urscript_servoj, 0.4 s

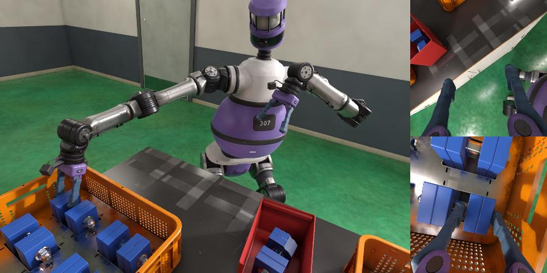R joints 58 65 -34 38 -122 76 12, 484 -804 77, 23 -24 -94, -72 -69 0, 53. L joints 80 5 -61 107 -108 93 27, 394 -108 248, 20 -48 -86, -92 -38 0, 100. Torso joints 78. Camera 1124 -555 622, -85 23 -48, 23 97 6
servoj([1.0204, 1.1423, -0.6006, 0.6639, -2.1375, 1.3339, 0.2016]) # right
rq_move(119) # right
servoj([1.3954, 0.0788, -1.0573, 1.8639, -1.8795, 1.6195, 0.4690]) # left
rq_move(1) # left
set_torso([0.078])

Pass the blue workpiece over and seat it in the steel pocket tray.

servoj([1.0072, 1.1537, -0.5965, 0.6860, -2.1282, 1.3372, 0.2106]) # right
rq_move(97) # right
rq_move(0) # left
